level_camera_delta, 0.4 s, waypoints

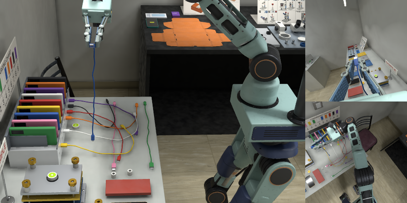R -168 544 1223, 1 29 -96, -100 -1 -1, 15. Base. Camera 1041, 2 53 85, 100 -4 0

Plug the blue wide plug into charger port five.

R513487638537538494485 B500500500
